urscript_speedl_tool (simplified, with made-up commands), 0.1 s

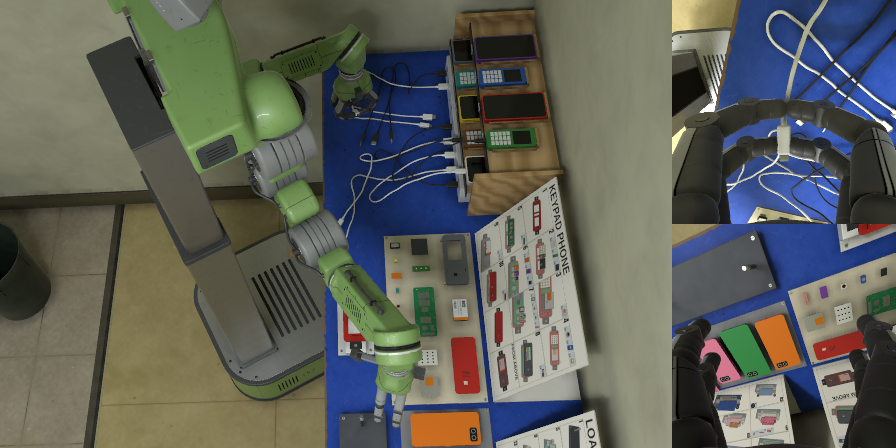R 25 1521 428, 0 100 0, 29 0 96, 126, tips 18 -74 147, 18 74 147, -18 74 147, -18 -74 147. L -56 1632 1183, 1 100 -1, 92 0 38, 0, tips 18 8 131, 18 -5 132, -18 -11 130, -18 11 129. Base. Camera 2527, -6 88 46, 100 6 0

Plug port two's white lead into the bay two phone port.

right: speedl(in_tool([0.000, 0.000, 0.000, 0.00, 0.00, 0.00]), a=5)
right: rq_move(0)
right: set_thumb([0.000, 0.000, 0.000])
right: set_index([0.000, 0.000, 0.000])
right: set_middle([0.000, 0.000, 0.000])
right: set_ring([0.000, 0.000, 0.000])
left: speedl(in_tool([-0.151, -0.106, 0.122, 0.04, 0.10, 1.17]), a=5)
left: rq_move(255)
left: set_thumb([0.000, 0.000, 0.000])
left: set_index([0.000, 0.000, 0.000])
left: set_middle([0.000, 0.000, 0.000])
left: set_ring([0.000, 0.000, 0.000])
set_base([0.000, 0.000, 0.00])
